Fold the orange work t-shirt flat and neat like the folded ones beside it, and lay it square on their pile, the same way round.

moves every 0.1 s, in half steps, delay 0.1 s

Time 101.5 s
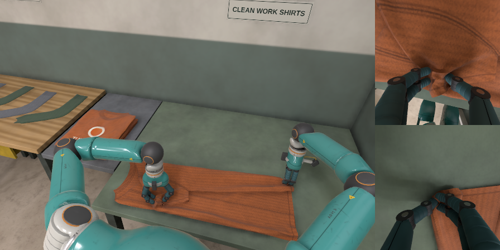C537 R599692412498600493472493404000t500492646i512504646m488504647e607620342 L471691388501600500600499496026t500523645i512480647m488480647e398643401

Lt500495500i500505500m500506500
Lt500495500i500506500m500506500
Lt500495500i500506500m500506500
Lt500495500i500506500m500507500
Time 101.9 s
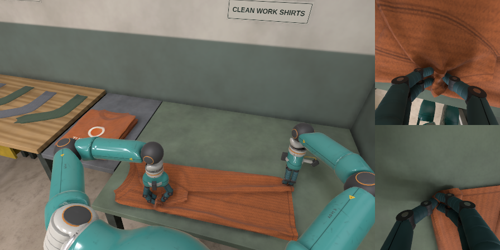C537 R599692412498600493472493404000t500492646i512504646m488504647e607620342 L471691388501600500600499496015t500518646i512485647m488486647e398643401

Lt500494500i500506500m500507500
Lt500494499i500506499m500507499
Lt500493499i500507499m500508499
Lt500493499i500506499m500508498
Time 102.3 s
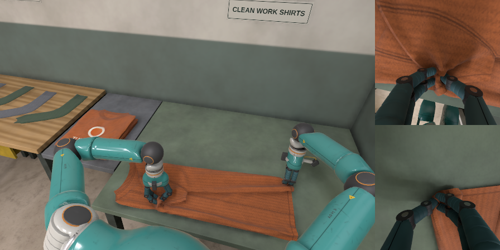C537 R599692412498600493472493404000t500492646i512504646m488504647e607620342 L471691388501600500600499496006t500514646i512490647m488491648e398643401

Lt500498500i500506500m500508499
Lt500499499i500506500
Li500507499m500503499
L502502501t500487495i500508496m500509495
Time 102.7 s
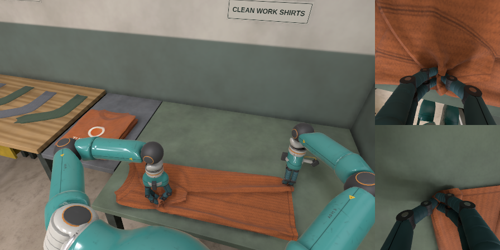C537 R599692412498600493472493404000t500492646i512504646m488504647e607620342 L471691388501600500600499496002t500514647i512494648m488495648e398643401

Lt500474488i500516491m500518490
Lt500465479i500524485m500526484
Lt500465477i500525484m500527483
Lt500466478
hold
Lm500526484
hold
hold
hold
hold
hold
hold
L500500500
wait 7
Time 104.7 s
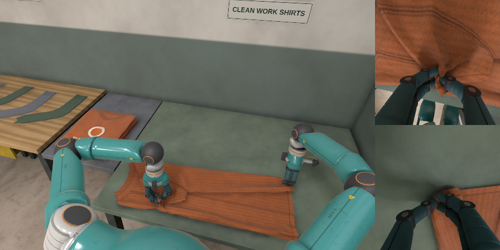C537 R599692412498600493472493404000t500492646i512504646m488504647e607620342 L472691389501600500600499496000t500511646i512496646m488496647e398643401

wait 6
L499494502
L499486502
L499480502
L501476503
L500474504501500503500
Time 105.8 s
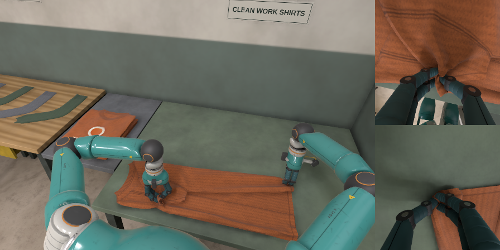C537 R599692412498600493472493404000t500492646i512504646m488504647e607620342 L471689389501600500600499496000t500510645i512496646m488497647e398641401

L500474504
L501474507500502500500
L502474510
L501474512500504500500
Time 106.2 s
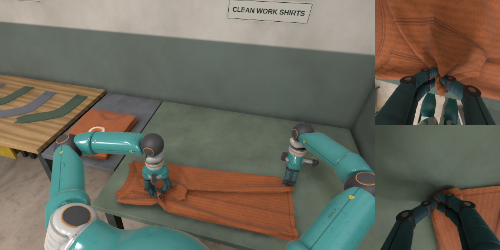C537 R599692412498600493472493404000t500492646i512504646m488504647e607620342 L472684390500600500600500496000t500510645i512496646m488497647e399638402

L501476512
L501482512
L502486510500502500500
hold
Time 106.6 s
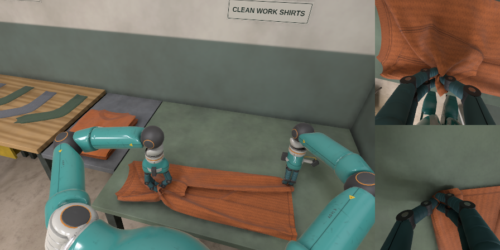C537 R599692412498600493472493404000t500492646i512504646m488504647e607620342 L472678392500600500600500494000t500510645i512496646m488497647e400636402

hold
L500500500
hold
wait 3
L498508495
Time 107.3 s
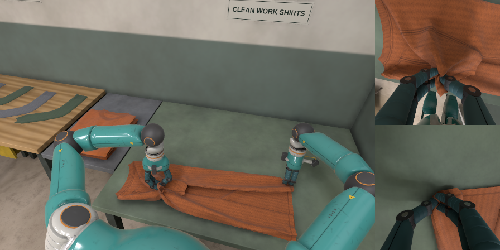C537 R599692412498600493472493404000t500492646i512504646m488504647e607620342 L472677393500600500600500493000t500510645i512496646m488497647e400635402

L498516490500498500500
L499522488500496500500
L499528487500496500500
L499532488
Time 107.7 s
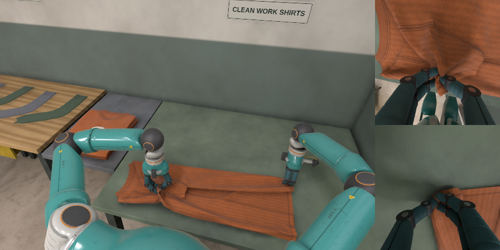C537 R599692412498600493472493404000t500492646i512504646m488504647e607620342 L472681391500600500600500495000t500510645i512496646m488497647e400637402

L498532490500498500500
L499532493
L500532496
L502528496
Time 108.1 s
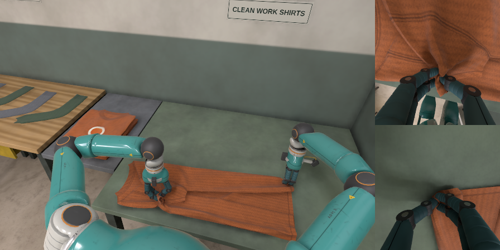C537 R599692412498600493472493404000t500492646i512504646m488504647e607620342 L471688389500600500600500496000t500510645i512496646m488497647e399641401

L501520498
L500510500
L500504500
hold
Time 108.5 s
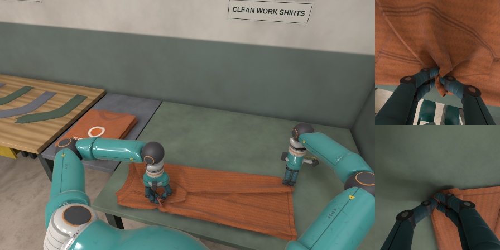C537 R599692412498600493472493404000t500492646i512504646m488504647e607620342 L472691389500600500600500496000t500510645i512496646m488497647e399643401

hold
Lt500468480i500524486m500525485
Lt500481488i500511492m500512492
Lt500507498i500486499m500486499
Lt500527500i500468500m500473500
Lt500532501i500466501m500465500
Lt500527501m500473501
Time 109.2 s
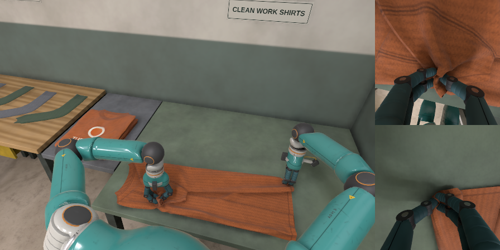C537 R599692412498600493472493404000t500492646i512504646m488504647e607620342 L472691388500600500600500496014t500517644i512485645m488487646e399643401

Lt500511500i500486500m500483500
Lt500502500i500492500m500493500
Li500494500m500499500
Li500498500
